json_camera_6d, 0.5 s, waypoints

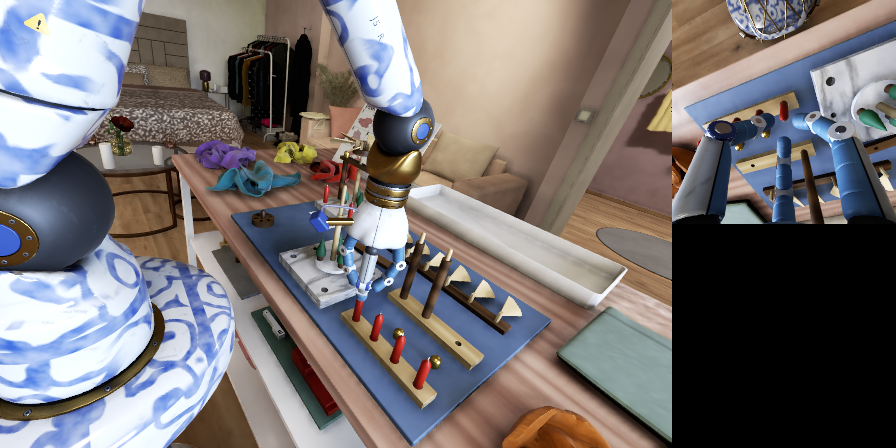R 46 97 490, -14 88 46, 26 -42 87, 25, tips 0 -21 146, 17 10 147, -18 11 146. Base. Camera 408, 14 -87 -47
{"arm": {"position": [0.046, 0.097, 0.490], "rotation": [-0.955, -0.245, 0.166, 0.258, -0.415, 0.872], "gripper": 0.025, "thumb": [0.000, -0.021, 0.146], "index": [0.017, 0.010, 0.147], "middle": [-0.018, 0.011, 0.146]}, "base": [0.000, 0.000, 0.000]}

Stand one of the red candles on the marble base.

{"arm": {"position": [0.039, 0.133, 0.508], "rotation": [-0.954, -0.243, 0.173, 0.265, -0.421, 0.868], "gripper": 0.026, "thumb": [0.000, -0.021, 0.147], "index": [0.018, 0.010, 0.147], "middle": [-0.018, 0.011, 0.146]}, "base": [0.000, 0.000, 0.000]}
